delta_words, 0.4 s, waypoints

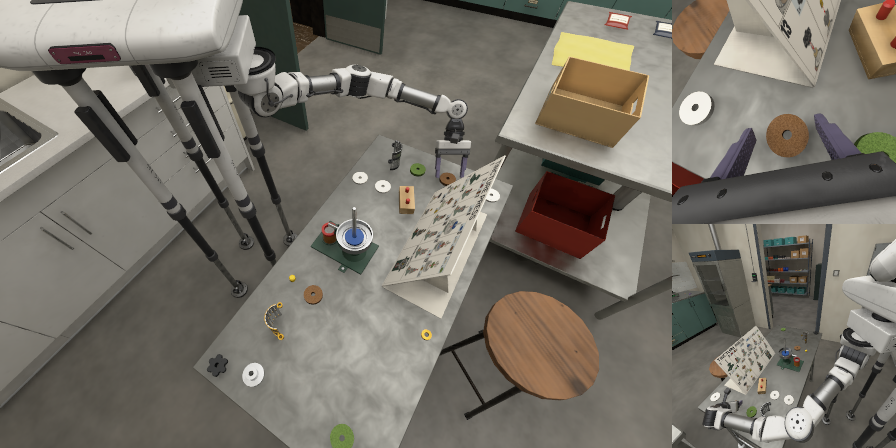R 375 894 785, -3 78 -62, -100 0 5, 77. Base. Camera 928, -4 84 54, 100 5 0

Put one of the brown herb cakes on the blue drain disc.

R down 15 tipaway 0 B499500500
